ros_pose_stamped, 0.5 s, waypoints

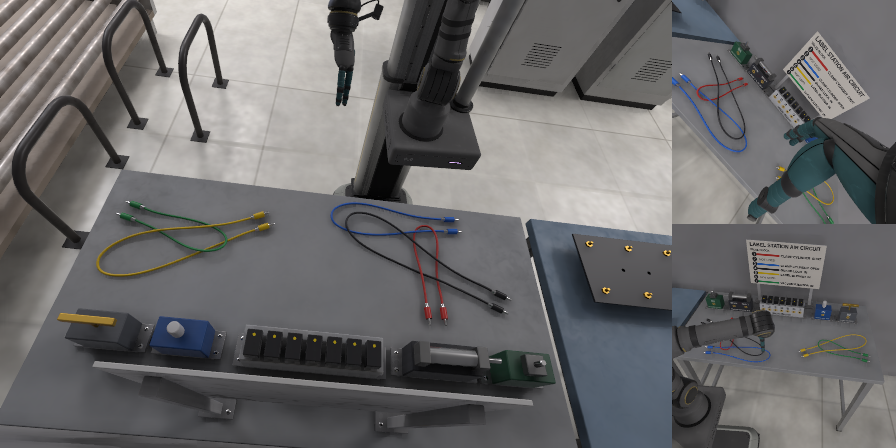R 244 -295 309, 0 0 -100, 100 0 0, 81, tips 13 -10 103, 18 89 104, 3 90 105. Base. Camera 927 -367 825, -52 9 -85, 0 99 11
pose: {position: {x: 0.2444, y: -0.2950, z: 0.3085}, orientation: {x: 0.707, y: 0.707, z: 0.001, w: 0.001}}
gripper: {position: 0.0806}
thumb: {thumb_x: 0.0126, thumb_y: -0.0103, thumb_z: 0.1033}
index: {index_x: 0.0178, index_y: 0.0890, index_z: 0.1043}
middle: {middle_x: 0.0034, middle_y: 0.0896, middle_z: 0.1053}
base: {forward: 0.0000, left: 0.0000, turn_left: 0.000}

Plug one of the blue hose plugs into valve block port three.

pose: {position: {x: 0.2453, y: -0.2940, z: 0.3086}, orientation: {x: 0.707, y: 0.707, z: 0.000, w: 0.001}}
base: {forward: 0.0438, left: 0.1065, turn_left: -0.059}
